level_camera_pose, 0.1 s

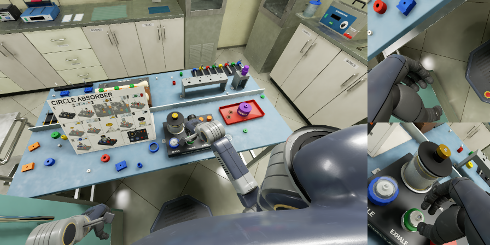R 37 632 340, 0 100 0, -42 0 91, 20, tips 16 30 125, 24 65 125, 6 64 125, -10 42 61, -22 40 55. L -279 644 -30, 15 88 -44, 28 -47 -84, 40, tips 15 -19 124, 21 -75 125, 4 -74 126, -12 -75 122, -27 -77 109. Base. Head -18 56. Camera 738, 0 83 55, 100 0 0
R509658335500600500458500591020t500500500i500500500m500500500r500500500l500500500 L430661242515588456528453416040t500500500i500500500m500500500r500500500l500500500 B500500500 E500500

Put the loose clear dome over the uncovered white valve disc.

R514655336500600500461500592043t500488500i500511500m500512500r500498503l500500502 Lt500501500i500501500
